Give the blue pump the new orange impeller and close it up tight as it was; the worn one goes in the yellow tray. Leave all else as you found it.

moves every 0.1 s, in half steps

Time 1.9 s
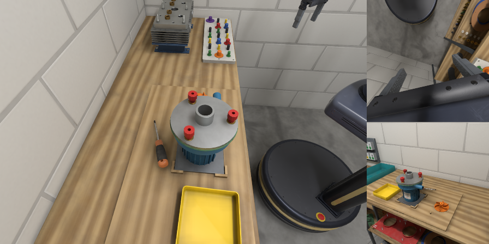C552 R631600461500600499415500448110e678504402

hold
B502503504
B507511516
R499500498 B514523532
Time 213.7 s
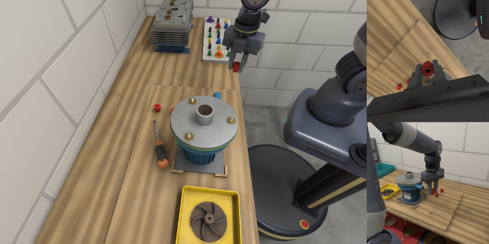C552 R544601381500600500590500456025e616502369

R492448450500408500500
R487456441500408500500
R486466433500408500500
R484474422500406500500
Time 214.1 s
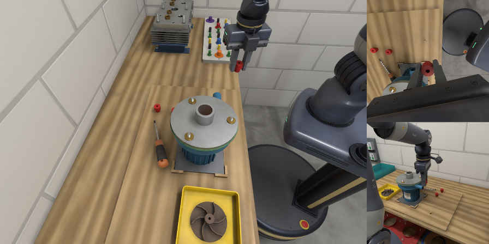C552 R541593370500600501599500515025e619501366

R483482415499406498500
R483492408499408498500
R480498402498408501500
R479498400498408501500
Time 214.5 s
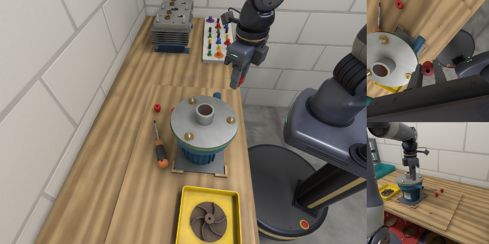C552 R536591347500600501559499580025e615502362

R479500400498408501500
R481504406499410498500
R484508419499418498500
R490520451498440501500
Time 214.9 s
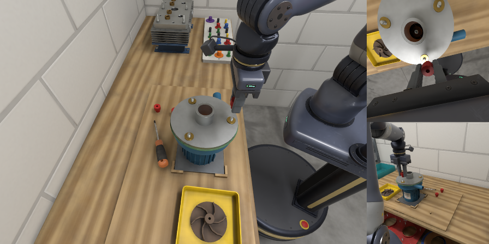C552 R532592328501600501500499600025e607505356

R497526481498464501500
R500518497498482501500
hold
hold
hold
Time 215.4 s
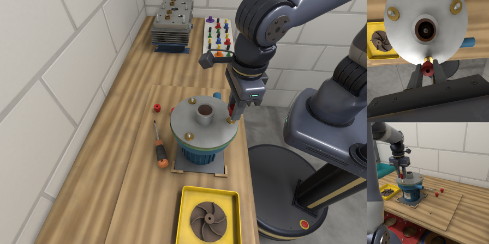C552 R532595327500600500488500599025e606505355

hold
hold
R503502503
R503506503
R500510503
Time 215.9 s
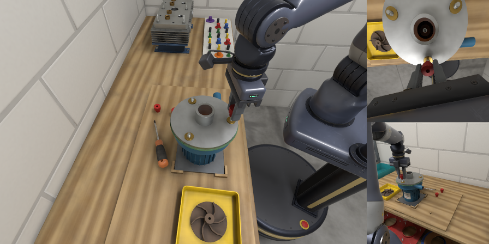C552 R532596327500600500489500599025e606506355

R501510502
R501508502
R501508502
R501508502
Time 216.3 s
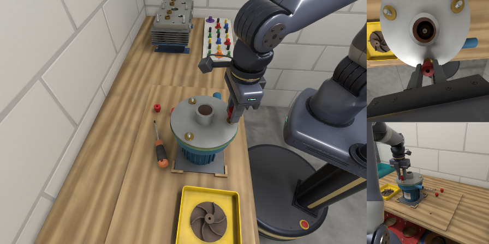C552 R532598327500600500489500599025e605506354

R501508502500508500500
R501510502500548500500
R501502502500592500500
R500498503498616501500
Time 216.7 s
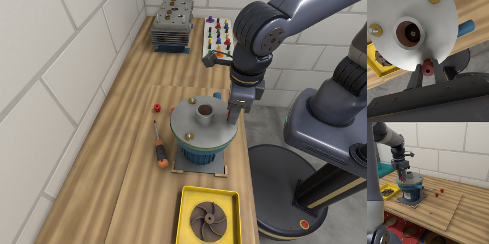C552 R532600327500600500534500594025e604506354

R500498503498620501500
R500498503498620501500
R503498503498622501500
R503498503498622501500
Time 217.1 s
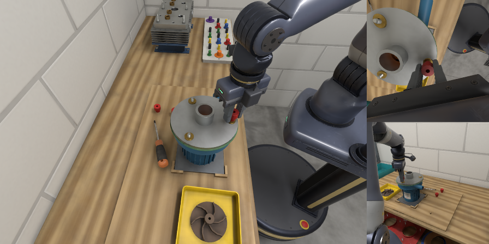C552 R532600327500600500595500533025e604506354

R503498503498622501500
R503498503498620501500
R503498503498620501500
R503498503498620501500
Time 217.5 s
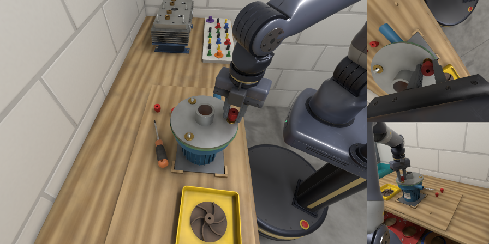C552 R532600327501600500590499456025e604506354

R504498502498618501500
R504498502498618501500
R504498502498622501500
R503498500498620501500
